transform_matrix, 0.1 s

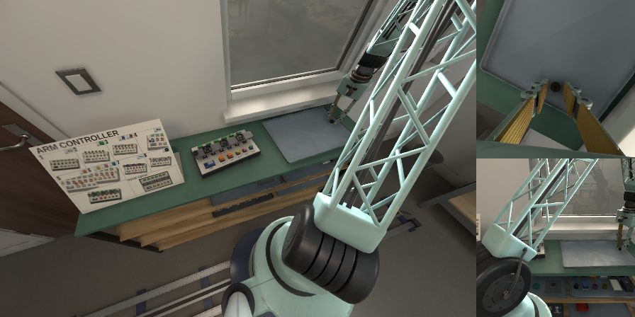R 578 -592 860, 0 0 -100, 91 41 0, 38. Base. Camera 49 187 1495, 55 -18 -82, -31 -95 0
matrix: -0.412 0.911 -0.001 0.578 0.911 0.412 0.000 -0.592 0.001 0.000 -1.000 0.860; gripper: 0.038
base: 0.000 0.000 0.000

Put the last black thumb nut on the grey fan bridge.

matrix: -0.412 0.911 0.002 0.578 0.911 0.412 -0.003 -0.592 -0.004 0.001 -1.000 0.853
